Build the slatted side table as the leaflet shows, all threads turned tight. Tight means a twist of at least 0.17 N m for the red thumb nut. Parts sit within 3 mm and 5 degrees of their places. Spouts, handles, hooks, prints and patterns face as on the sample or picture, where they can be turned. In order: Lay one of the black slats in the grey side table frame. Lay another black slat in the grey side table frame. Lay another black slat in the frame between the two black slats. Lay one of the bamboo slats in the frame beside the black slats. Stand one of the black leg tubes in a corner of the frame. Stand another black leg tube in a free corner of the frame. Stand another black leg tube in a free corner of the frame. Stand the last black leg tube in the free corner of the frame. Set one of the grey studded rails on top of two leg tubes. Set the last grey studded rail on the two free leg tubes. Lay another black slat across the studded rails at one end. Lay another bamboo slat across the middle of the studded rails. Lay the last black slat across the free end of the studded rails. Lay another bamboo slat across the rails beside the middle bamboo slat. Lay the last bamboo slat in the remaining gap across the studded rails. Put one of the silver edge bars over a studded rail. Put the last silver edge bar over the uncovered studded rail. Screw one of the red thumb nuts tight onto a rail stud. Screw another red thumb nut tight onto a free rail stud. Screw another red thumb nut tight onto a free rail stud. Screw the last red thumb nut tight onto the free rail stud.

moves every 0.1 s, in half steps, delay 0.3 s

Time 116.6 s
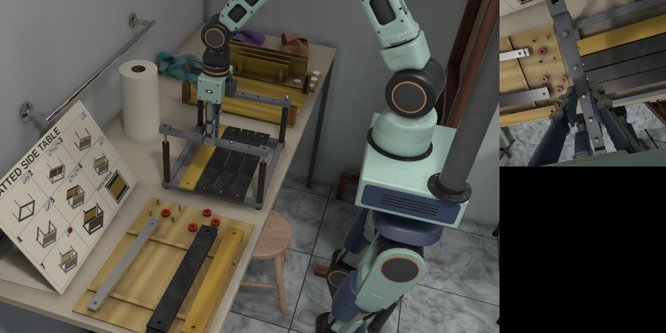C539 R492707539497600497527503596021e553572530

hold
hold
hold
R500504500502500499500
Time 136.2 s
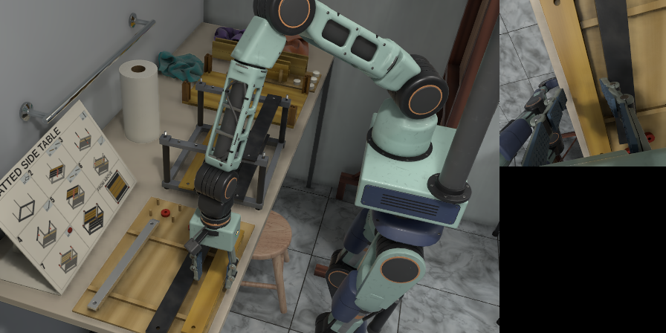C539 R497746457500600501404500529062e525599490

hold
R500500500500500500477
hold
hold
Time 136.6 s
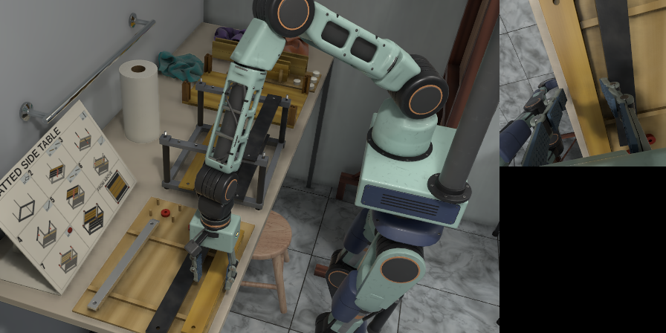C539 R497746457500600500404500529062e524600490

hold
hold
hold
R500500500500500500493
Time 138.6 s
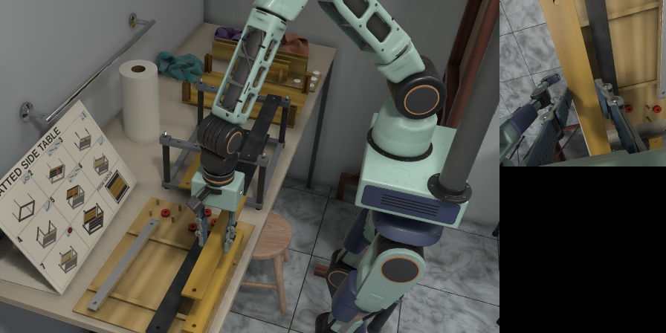C539 R497718462499600500404499529043e536583502

R503476603
R502484606
R503486607502498499500
R505486606
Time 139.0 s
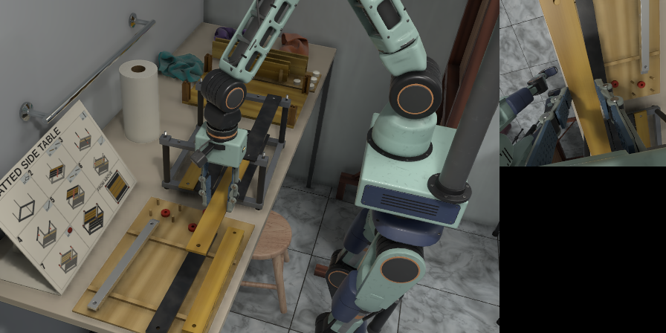C539 R498707482500600500404500529043e547573514

R506486604
R504486605
R502486606
R503486607
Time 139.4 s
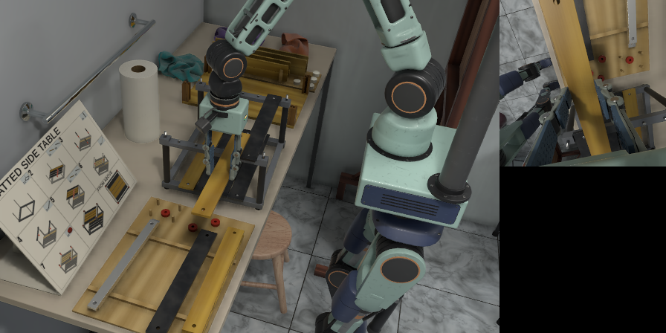C539 R499703506500600500404500528043e555570525

R505488606
R503486607
R503486607500498500500e524508544
R504486605e522510545
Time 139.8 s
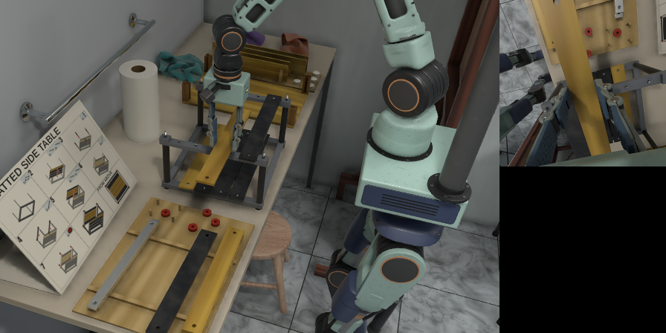C539 R500700529500600500404500528043e562569534

R504490605e519512540
R504500596e511516537
R502514585
R502538558
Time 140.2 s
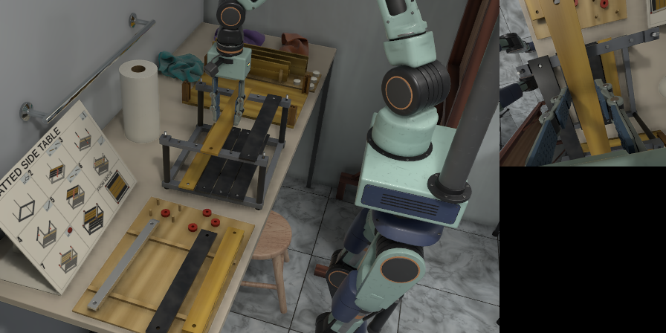C539 R501697553500600499404500527043e567570544

R500554530
R498548510503500501500
R500530500
R502514499
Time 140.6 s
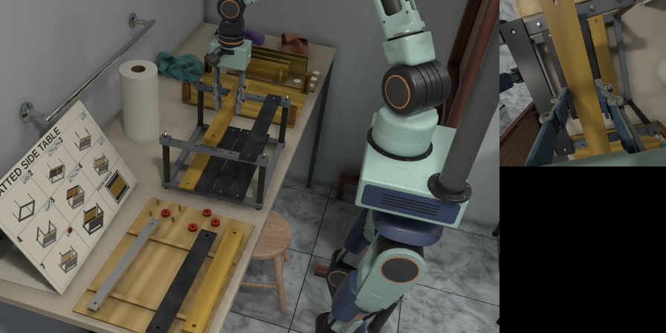C539 R502703569500600499404500527043e568575553

hold
hold
hold
R500504500
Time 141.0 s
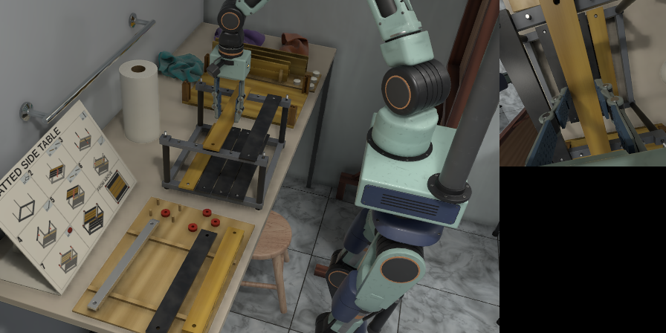C539 R502709569500600500404500527043e565579555

R500508500
R500510500
R500508500
R500510500
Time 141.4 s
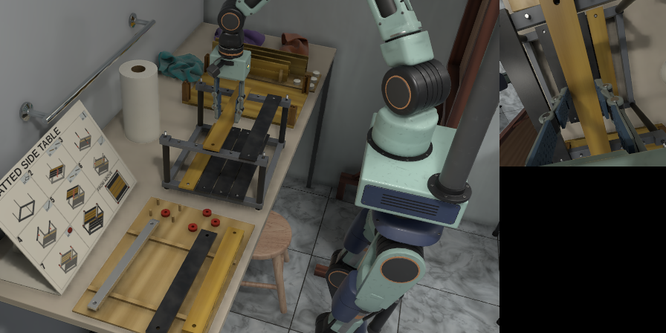C539 R502710569500600500404500527043e564579555

R500512500
R500514500
hold
hold
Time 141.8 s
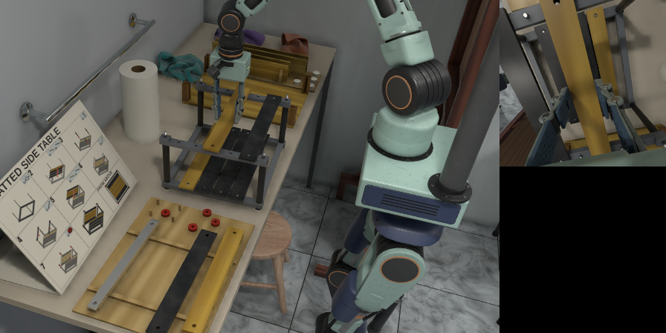C539 R502710570500600501404499527043e564579555

R500508500
R500504500
hold
hold
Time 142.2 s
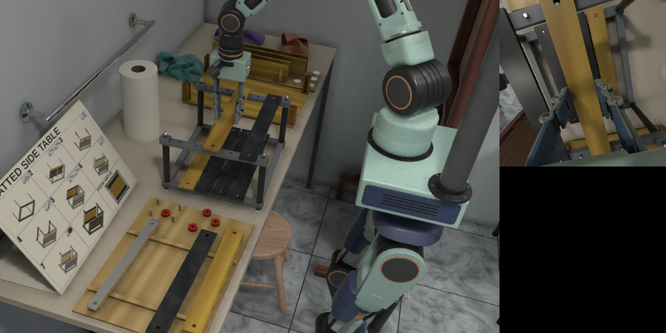C539 R502710570500600501404500527043e564579555

R500502500
hold
R500504500
R500508500
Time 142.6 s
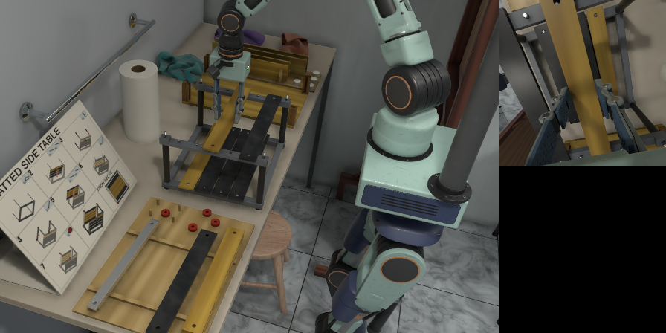C539 R502710570500600501404500527043e564579555

R500510500
R500514500
hold
hold
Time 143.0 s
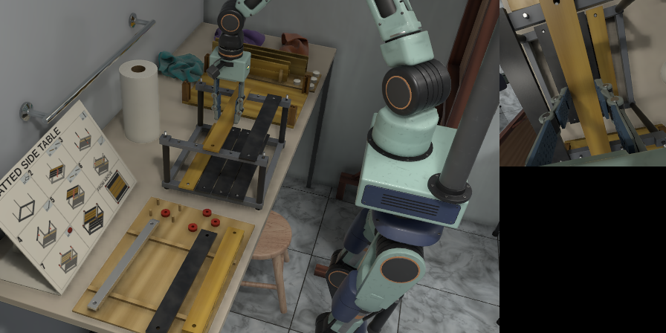C539 R502710570500600501404500527043e564579555

R500508500
R500504500
hold
hold
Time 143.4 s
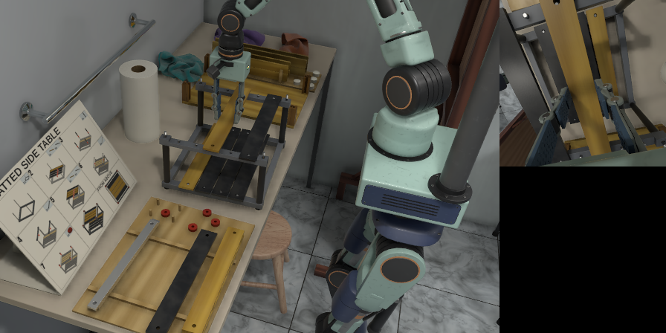C539 R502710570500600501404500527043e564579555

R500502500
hold
R500504500
R500508500
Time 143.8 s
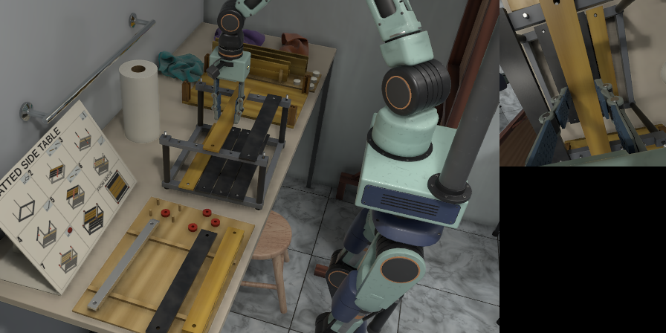C539 R502710570500600501404500527043e564579555

R500510500
R500514500
hold
hold
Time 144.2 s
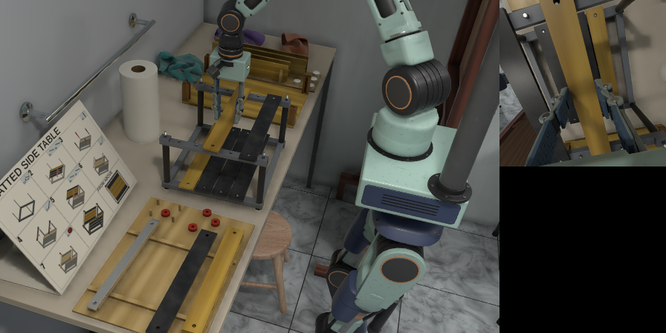C539 R502710570500600501404500527043e564579555

R500508500
R500502500
R502500499
R503500501
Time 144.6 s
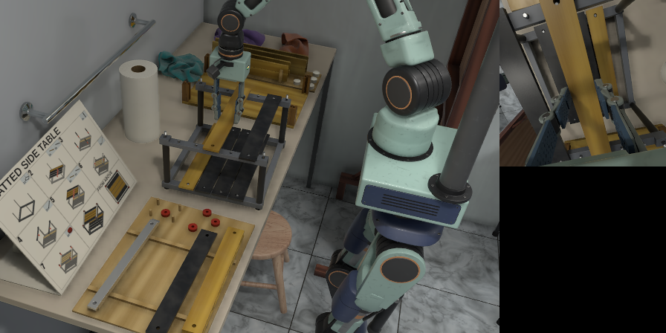C539 R502710570500600501404500527043e564579555

R501502502
R501506502
R500508500
R500508500
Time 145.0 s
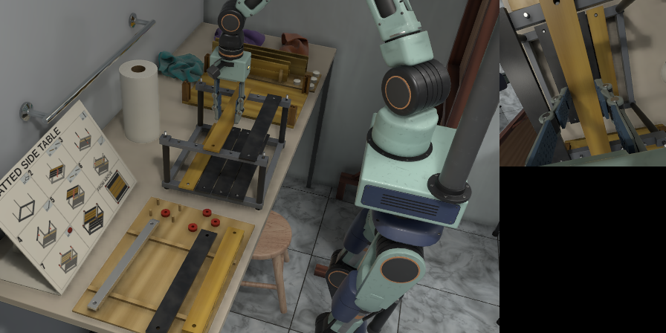C539 R502710570500600500404500527043e564579555

R500504500
hold
hold
R500502500500500500511
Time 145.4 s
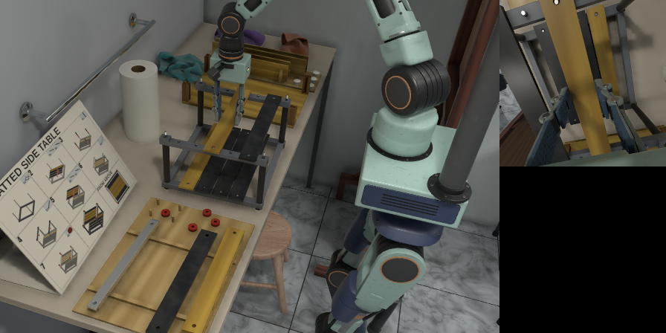C539 R502712570500600501404500527043e563580556

hold
hold
hold
hold
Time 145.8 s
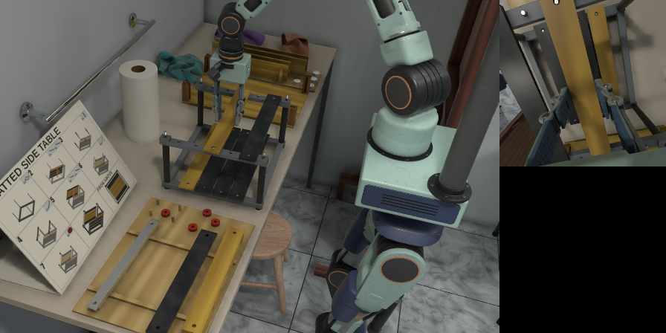C539 R502712570500600501404500527046e563580556

hold
R500490500500500500504
R499478498
R497464490
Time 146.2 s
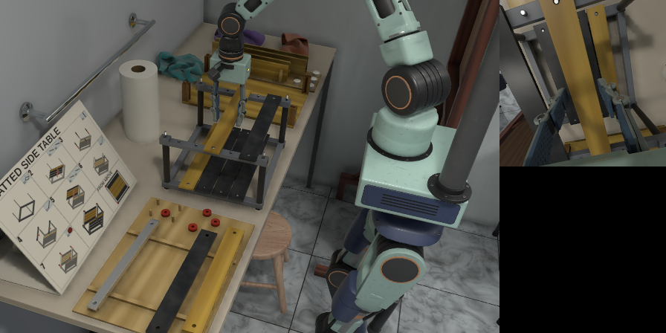C539 R502712570500600501404500527054e563580556

R496458480
R491470453
R486490428
R482506412
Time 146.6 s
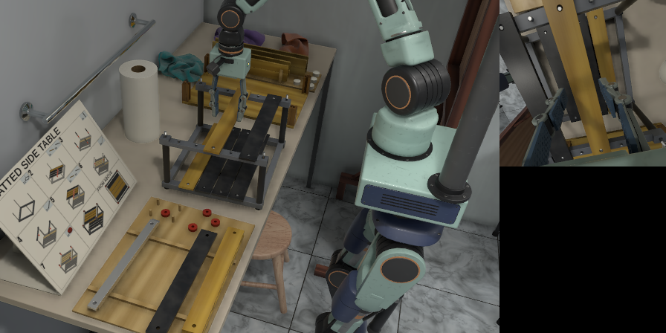C539 R501706568500600501404500527058e565578554

R481510406500502500500
R481512401
R481514401
R482514403
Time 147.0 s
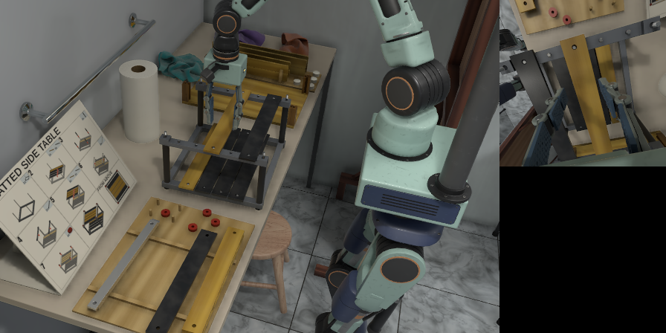C539 R498704552500600501404500527058e563574547

R479512402498502501500
R481512401
R481512401e464512467
R480512404
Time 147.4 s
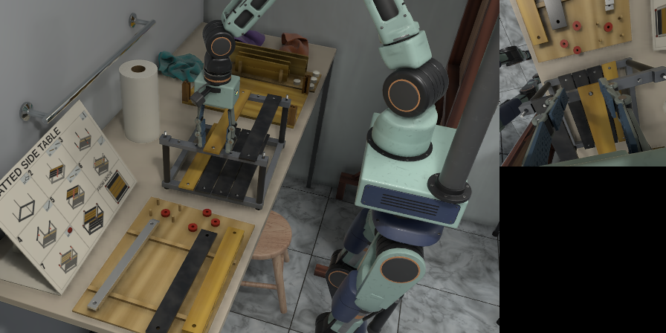C539 R494707530500600501404499528058e556574538

R480512404500502500500
R479512402
R479512402
R480512404498502501500
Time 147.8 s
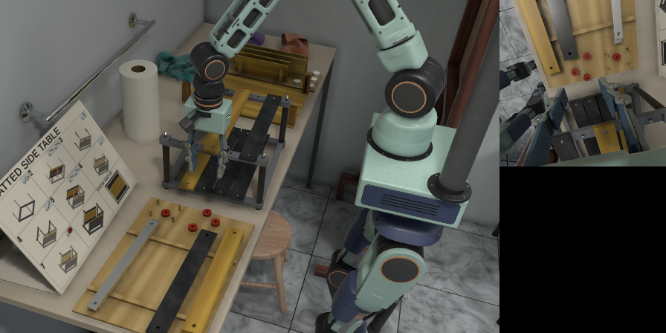C539 R489710508500600501404499529058e548576530

R481512401
R482516403
R480522404
R482538412
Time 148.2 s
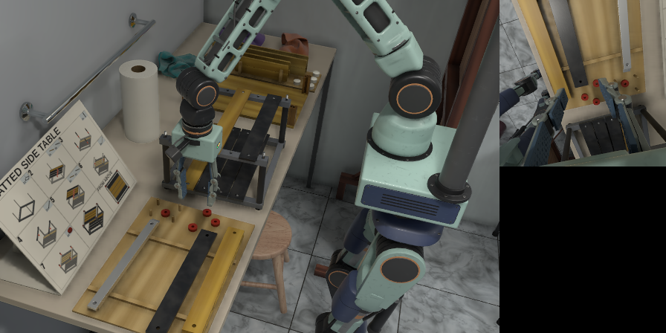C539 R485713486500600501405500531058e540580518

R484554423498502501500
R488572439
R492582459
R495578478
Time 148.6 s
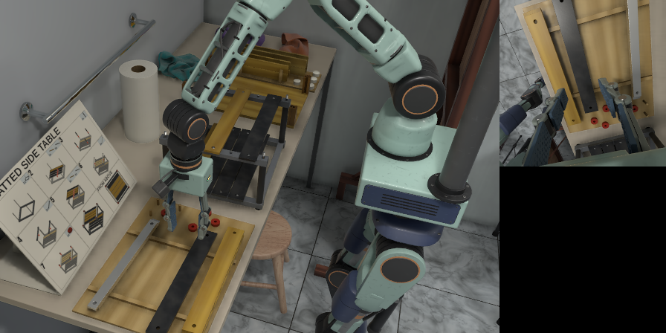C539 R481720466500600501405500531058e531587506

R498566492
R499546498
R500528500
hold
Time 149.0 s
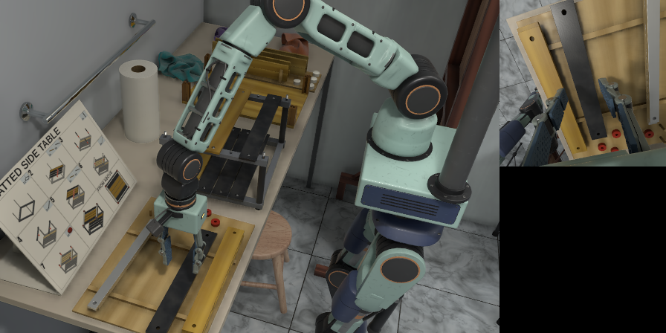C539 R479736458500600501405500531058e523599497

hold
R500500500
hold
R500502500
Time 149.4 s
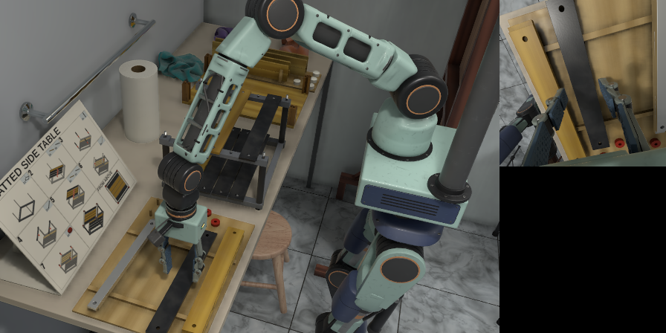C539 R479742458499600500405499531058e521604496

R498508501
R498516501
R500528500
R500534500
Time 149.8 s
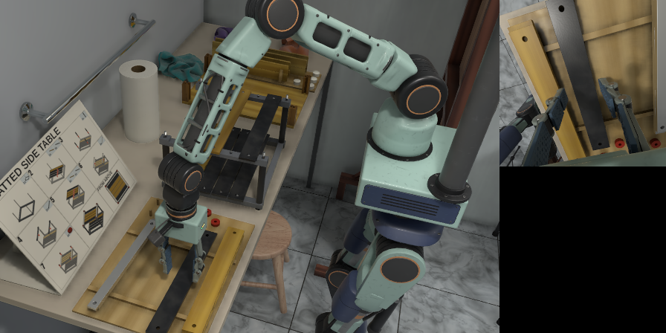C539 R479742458499600500405499531058e521604496

R500528500
R500520500
hold
R500502500
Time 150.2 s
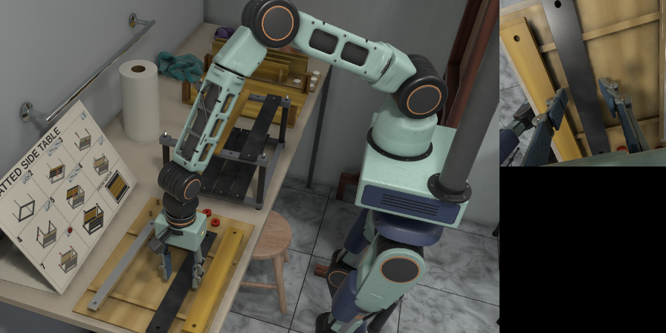C539 R479748458500600500405499531058e519608495

hold
hold
R500500500500500500481
hold
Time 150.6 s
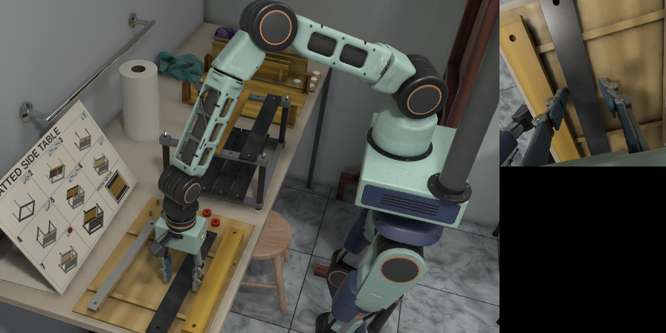C539 R479750458499600500405499531058e518610494

hold
hold
R500500500500500500493
hold
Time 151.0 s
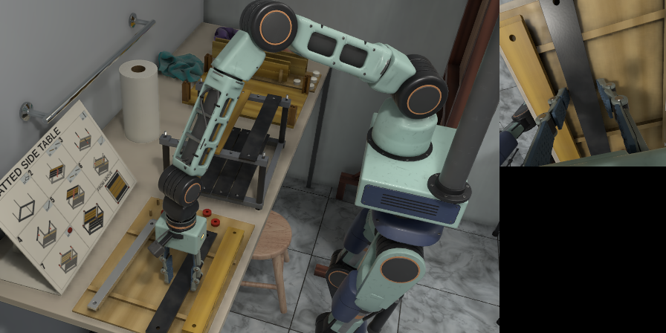C539 R479750458499600500405499531051e518610494

hold
hold
hold
hold
